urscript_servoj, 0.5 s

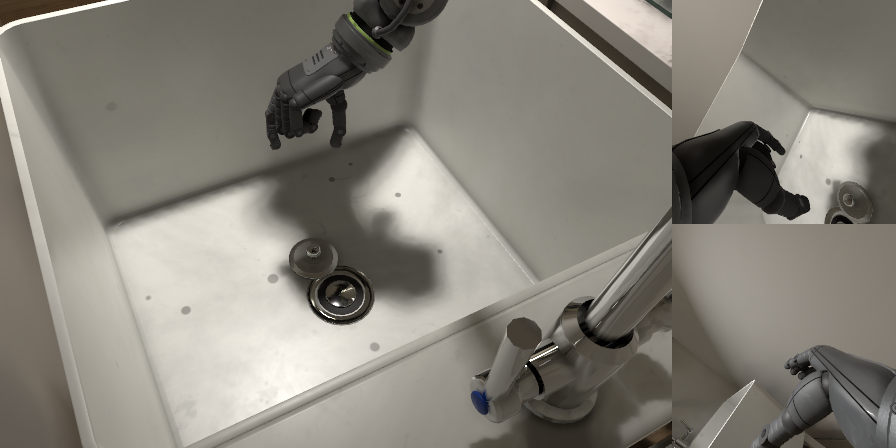R joints 8 32 -2 137 78 -48 69, 417 -82 338, -7 100 1, 100 7 0, 81, tips 13 -10 103, 18 89 104, 3 90 105, -11 90 102, -24 88 86. L joints 138 11 119 131 104 64 14, 336 458 201, 11 20 -97, -94 33 -4, 37, tips 13 -5 105, 13 -73 105, 5 -37 63, -8 -34 56, -18 -33 50. Torso joints 481. Camera 534 886 665, -30 -53 -80, -89 45 4
servoj([0.1384, 0.5527, -0.0300, 2.3882, 1.3697, -0.8434, 1.1981]) # right
rq_move(0) # right
set_thumb([0.013, -0.010, 0.103]) # right
set_index([0.018, 0.089, 0.104]) # right
set_middle([0.003, 0.090, 0.105]) # right
set_ring([-0.011, 0.090, 0.102]) # right
set_little([-0.024, 0.088, 0.086]) # right
servoj([2.4162, 0.1922, 2.0782, 2.2883, 1.8087, 1.1183, 0.2486]) # left
rq_move(137) # left
set_thumb([0.013, -0.005, 0.105]) # left
set_index([0.013, -0.073, 0.105]) # left
set_middle([0.005, -0.037, 0.063]) # left
set_ring([-0.008, -0.034, 0.056]) # left
set_little([-0.018, -0.033, 0.050]) # left
set_torso([0.481])

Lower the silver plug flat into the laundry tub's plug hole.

servoj([0.1363, 0.5522, -0.0301, 2.3875, 1.3710, -0.8421, 1.1948]) # right
servoj([2.2359, 0.4613, 2.2436, 2.2428, 1.9692, 1.1992, -0.4428]) # left
rq_move(171) # left
set_thumb([0.013, -0.013, 0.104]) # left
set_index([0.013, -0.064, 0.105]) # left
set_middle([0.006, -0.037, 0.063]) # left
set_ring([-0.008, -0.034, 0.055]) # left
set_little([-0.018, -0.034, 0.050]) # left
